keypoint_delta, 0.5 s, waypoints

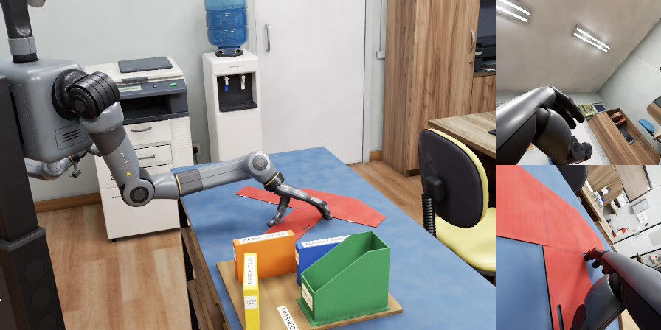R 108 767 1460, 7 95 -30, 99 -3 13, 96, tips 16 -37 106, 32 130 106, 6 131 108, -20 131 104. L -508 613 1845, 70 35 62, -26 94 -24, 33, tips 17 -22 124, 26 -71 125, 6 -72 124, -15 -72 121. Base. Camera 765, -2 36 93, 100 6 0

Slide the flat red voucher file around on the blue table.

R460505498536500471512501548t501500501i500498501m500500500r500500501 L501500500498504499501496501t500500500i500500499m500500500r499499500 B500500500
